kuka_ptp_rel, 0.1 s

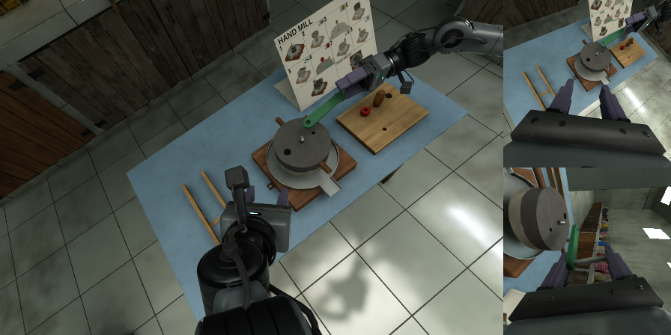R joints 11 61 -11 81 -35 34 125, 591 -422 289, 70 69 -18, 1 25 97, 65. L joints 107 22 -102 76 -44 27 -95, 636 -27 442, 19 -65 -73, -96 -28 0, 50. Torso joints 453. Base. Camera 539 77 867, 31 -31 -90, -90 -39 -18

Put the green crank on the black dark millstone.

R: PTP_REL {A1 3.17, A2 -1.88, A3 -3.03, A4 -4.64, A5 -1.37, A6 4.29, A7 -0.86}
R: GRIP(54.8)
